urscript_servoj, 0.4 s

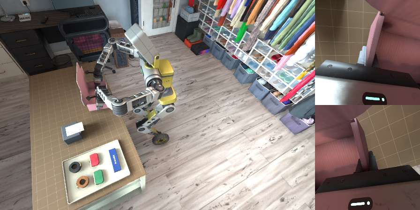R joints 94 39 -102 103 -107 71 -114, 508 -147 64, 34 1 -94, 3 -100 0, 9. L joints 103 28 -114 102 77 -66 80, 499 98 63, 35 1 -94, 3 -100 0, 9. Torso joints 283. Base. Camera 284 917 1104, -20 -57 -80, -97 25 6
servoj([1.6463, 0.6770, -1.7852, 1.7947, -1.8685, 1.2465, -1.9820]) # right
rq_move(233) # right
servoj([1.8011, 0.4923, -1.9854, 1.7817, 1.3474, -1.1438, 1.3914]) # left
rq_move(234) # left
set_torso([0.283])
set_base([0.000, 0.000, 0.0000])

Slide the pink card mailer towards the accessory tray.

servoj([1.5689, 0.5930, -1.8198, 1.7772, -1.9743, 1.2127, -1.8481]) # right
rq_move(235) # right
servoj([1.7287, 0.5508, -2.0275, 1.7796, 1.2628, -1.0724, 1.3492]) # left
rq_move(238) # left
set_base([0.000, 0.000, 0.0002])
